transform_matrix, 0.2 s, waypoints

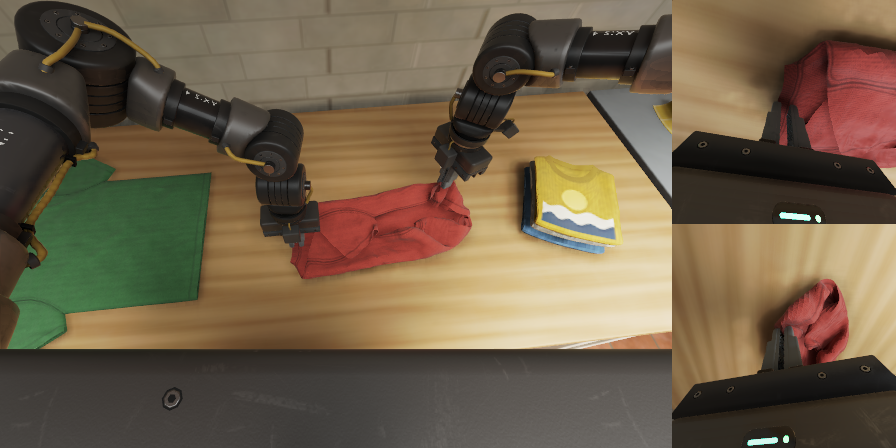R 540 -238 93, 0 0 -100, -90 -44 0, 3. L 433 88 14, 0 0 -100, 11 -99 0, 10. Base. Head 0 60. Camera 116 0 645, 50 0 -87, 0 -100 0
right matrix: 0.441 -0.897 -0.001 0.540 -0.897 -0.441 0.005 -0.238 -0.005 -0.001 -1.000 0.093; gripper: 0.003
left matrix: 0.994 0.107 -0.002 0.433 0.107 -0.994 -0.003 0.088 -0.003 0.003 -1.000 0.014; gripper: 0.010
base: 0.000 0.000 0.000
head: 0.000 1.052

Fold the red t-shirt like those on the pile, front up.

right matrix: 0.386 -0.923 0.007 0.556 -0.923 -0.386 -0.004 -0.239 0.007 -0.005 -1.000 0.089
left matrix: 0.994 0.107 -0.004 0.433 0.107 -0.994 -0.004 0.088 -0.004 0.004 -1.000 0.013
head: -0.003 1.051
